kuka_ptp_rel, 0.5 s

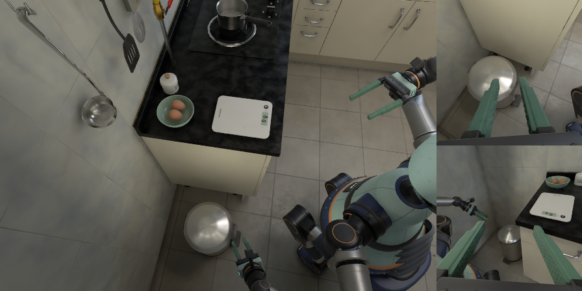R joints 82 36 -19 121 -73 80 28, 316 -48 1006, 21 92 -33, 93 -28 -21, 80. L joints 68 146 -93 128 -42 35 -62, 230 479 662, 68 -18 -72, -24 -97 1, 32. Torso joints 22. Camera 184 562 1680, 38 -22 -90, -57 -82 -4

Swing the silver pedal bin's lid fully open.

L: PTP_REL {A1 -0.49, A2 -2.93, A3 -7.08, A4 0.96, A5 -3.40, A6 -8.39, A7 -0.10}
L: GRIP(27.3)
